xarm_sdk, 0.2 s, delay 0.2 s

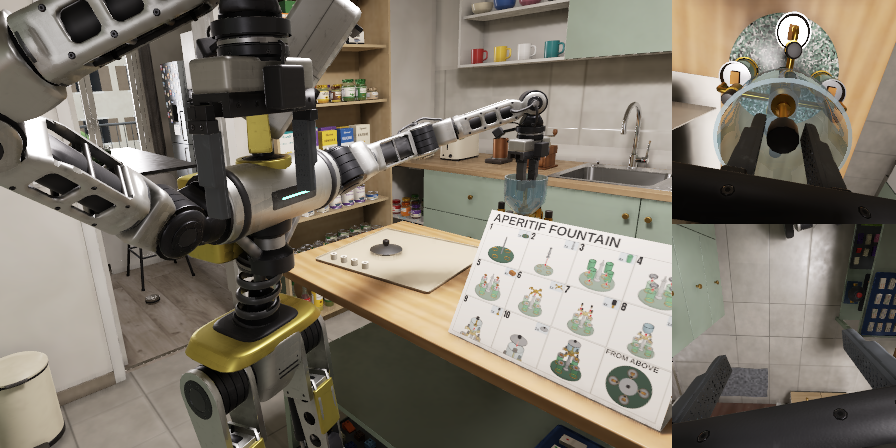R 330 -289 462, 0 0 -100, 0 100 0, 110. L 354 639 287, 0 0 -100, 35 94 0, 36. Base. Camera 641 -598 555, -57 77 -29, 81 58 -5
right.set_servo_cartesian([330.4, -288.8, 462.4, 180.0, 0.0, 180.0])
right.set_gripper_position(850)
left.set_servo_cartesian([353.9, 639.3, 286.7, -180.0, -0.2, 159.8])
left.set_gripper_position(276)
base.move(0.0, 0.0, 0.0)

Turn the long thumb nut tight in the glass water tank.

right.set_servo_cartesian([330.3, -288.9, 462.3, 180.0, 0.0, 180.0])
left.set_servo_cartesian([352.9, 639.4, 286.8, -180.0, -0.2, 187.5])
left.set_gripper_position(160)
